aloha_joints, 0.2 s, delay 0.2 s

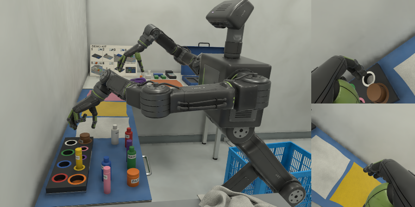R joints 46 88 -14 123 86 -87 33, 383 -379 1059, 0 0 -100, 100 0 0, 96, tips 15 -12 123, 21 106 124, 4 106 125, -13 107 122, -28 104 102. L joints 86 6 -88 73 -129 77 -109, 597 -44 895, 1 0 -100, -100 0 -1, 55, tips 15 -12 124, 24 -82 126, 6 -82 125, -10 -40 66, -21 -39 60. Torso joints 353. Base. Camera 491 934 1321, -17 -93 -32, -98 17 5
[1.504, 0.111, -1.537, 1.282, -2.257, 1.338, -1.899, 0.57, 0.015, -0.012, 0.124, 0.024, -0.082, 0.126, 0.006, -0.082, 0.125, -0.010, -0.040, 0.066, -0.021, -0.039, 0.060, 0.804, 1.541, -0.238, 2.145, 1.503, -1.521, 0.581, 1.00, 0.015, -0.012, 0.123, 0.021, 0.106, 0.124, 0.004, 0.106, 0.125, -0.013, 0.107, 0.122, -0.028, 0.104, 0.102, 0.353, 0.000, 0.000, 0.000]

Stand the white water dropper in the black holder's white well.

[1.553, 0.140, -1.517, 1.440, -2.228, 1.448, -1.818, 0.58, 0.015, -0.012, 0.124, 0.024, -0.082, 0.125, 0.006, -0.082, 0.125, -0.010, -0.040, 0.065, -0.021, -0.039, 0.060, 0.804, 1.543, -0.238, 2.146, 1.505, -1.519, 0.582, 1.00, 0.015, -0.012, 0.123, 0.021, 0.106, 0.124, 0.004, 0.106, 0.125, -0.013, 0.107, 0.122, -0.028, 0.104, 0.102, 0.353, 0.000, 0.000, 0.000]
